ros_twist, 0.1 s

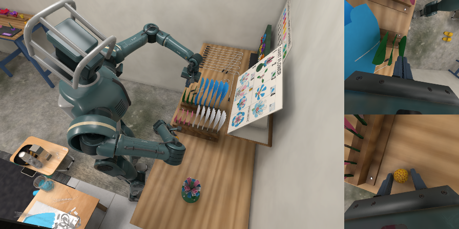R 372 -12 798, 42 5 -91, 9 -100 -1, 48. L 486 259 997, -17 9 -98, -89 41 20, 1. Base. Camera 317 -602 1877, 4 59 -81, 99 -11 -3

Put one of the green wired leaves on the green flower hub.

right_twist: {linear: {x: -0.009, y: -0.005, z: 0.030}, angular: {x: 0.00, y: 0.00, z: 0.00}}
right_gripper: {position: 0.048}
left_twist: {linear: {x: -0.001, y: 0.000, z: 0.040}, angular: {x: 0.00, y: 0.00, z: 0.00}}
left_gripper: {position: 0.000}
cmd_vel: {linear: {x: 0.000, y: 0.000}, angular: {z: 0.00}}
